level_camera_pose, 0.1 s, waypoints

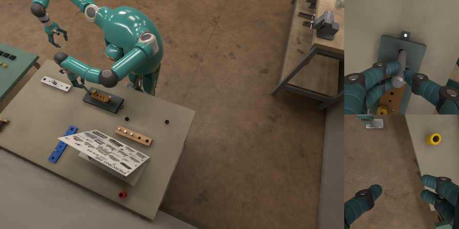R -796 915 965, -1 100 -1, -61 -1 -79, 53, tips 0 -36 145, 12 34 146, -12 34 146. L -618 977 653, -1 100 -4, 21 4 98, 3, tips 0 10 144, 12 -9 145, -12 -11 146. Base. Camera 1983, -2 92 40, 100 2 0
R301729491499600499439499421053t500500500i500500500m500500500 L345744413499600496521504598003t500500500i500500500m500500500 B500500500

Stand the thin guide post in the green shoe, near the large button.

R301729491500600499440500420053i500501500m500501500 L345744413499600496521504598000t500478488i500517492m500521489
